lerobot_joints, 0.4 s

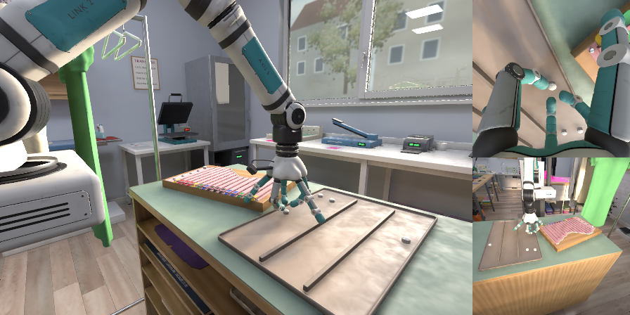R joints 11 40 99 0 41 -20, 599 -110 24, 0 0 -100, 99 16 0, 27, tips 0 -22 132, 103 -41 134, 13 18 133, -12 17 133, -113 -37 129. Torso joints 706. Base. Camera 108 -492 299, 62 75 -21, 77 -64 -2
{"j1.pos": 11.5, "j2.pos": 40.2, "j3.pos": 99.1, "j4.pos": -0.2, "j5.pos": 40.9, "j6.pos": -20.5, "grip.pos": 17, "thumb_x.pos": 0.0, "thumb_y.pos": -21.6, "thumb_z.pos": 132.4, "index_x.pos": 103.5, "index_y.pos": -41.4, "index_z.pos": 134.5, "middle_x.pos": 12.6, "middle_y.pos": 17.6, "middle_z.pos": 132.5, "ring_x.pos": -12.4, "ring_y.pos": 17.3, "ring_z.pos": 132.7, "little_x.pos": -112.9, "little_y.pos": -36.6, "little_z.pos": 129.2, "t1.pos": 706.3, "forward.pos": 0.0, "left.pos": 0.0, "turn_left.pos": 0.0}

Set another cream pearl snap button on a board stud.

{"j1.pos": 11.3, "j2.pos": 40.6, "j3.pos": 98.2, "j4.pos": -0.1, "j5.pos": 41.3, "j6.pos": -2.8, "grip.pos": 17, "thumb_x.pos": 0.0, "thumb_y.pos": -21.7, "thumb_z.pos": 132.4, "index_x.pos": 112.2, "index_y.pos": -33.9, "index_z.pos": 129.5, "middle_x.pos": 12.6, "middle_y.pos": 17.7, "middle_z.pos": 132.2, "ring_x.pos": -12.4, "ring_y.pos": 17.0, "ring_z.pos": 132.6, "little_x.pos": -112.6, "little_y.pos": -36.6, "little_z.pos": 129.4, "t1.pos": 706.3, "forward.pos": 0.0, "left.pos": 0.0, "turn_left.pos": 0.0}
